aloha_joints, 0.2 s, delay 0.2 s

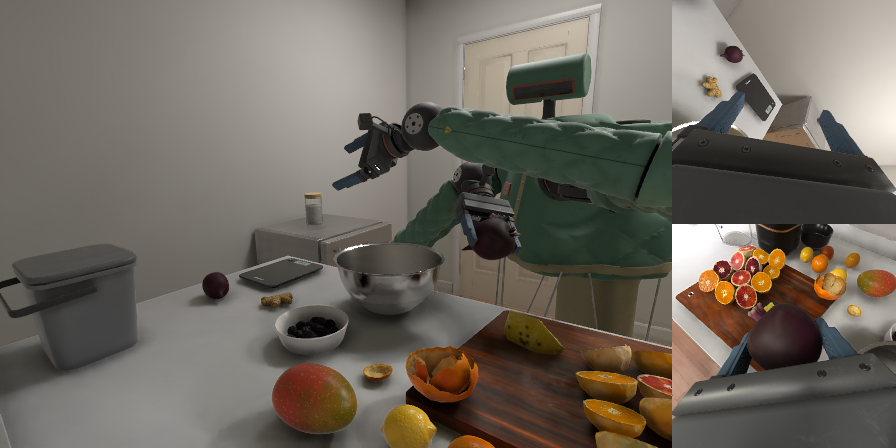R joints 55 -11 -68 118 -138 76 6, 401 455 1081, 7 84 -54, 97 6 23, 83. L joints 94 84 -77 127 92 -33 -127, 694 343 1243, 72 -61 -34, -27 -69 67, 105. Torso joints 637. Camera 712 1186 1283, 1 -98 -20, -100 0 -5
[1.633, 1.462, -1.339, 2.219, 1.613, -0.580, -2.214, 0.95, 0.954, -0.195, -1.184, 2.059, -2.414, 1.332, 0.112, 0.75, 0.637]

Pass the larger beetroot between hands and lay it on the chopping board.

[1.634, 1.459, -1.339, 2.219, 1.609, -0.582, -2.209, 0.95, 0.993, -0.272, -1.357, 1.984, -2.525, 1.375, 0.440, 0.70, 0.636]
